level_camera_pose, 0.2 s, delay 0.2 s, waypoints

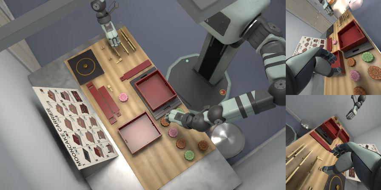R -177 1196 712, 0 100 -1, 44 -1 -90, 50, tips 13 8 105, 18 70 105, 3 70 105, -10 71 102. L 112 1171 291, -1 100 -1, 87 0 -50, 24, tips 13 -21 104, 18 -58 105, 3 -58 105, -11 -58 102. Base. Camera 1351, -3 94 33, 100 3 0
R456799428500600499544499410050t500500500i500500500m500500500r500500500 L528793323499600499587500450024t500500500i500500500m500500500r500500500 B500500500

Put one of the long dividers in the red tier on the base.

R456802434500600499569499427023t500515500i500488500m500489500r500489500 L532794322500600499587500451024
